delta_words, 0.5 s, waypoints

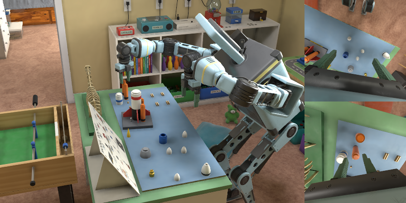R -172 955 2004, 0 100 0, 76 0 65, 43. L 183 834 1534, 0 100 0, 42 0 -91, 110. Base. Camera 1096, 0 48 88, 100 0 0

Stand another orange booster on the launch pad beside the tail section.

R right 1 down 31 away 1 tipaway 0 L right 0 B500500500
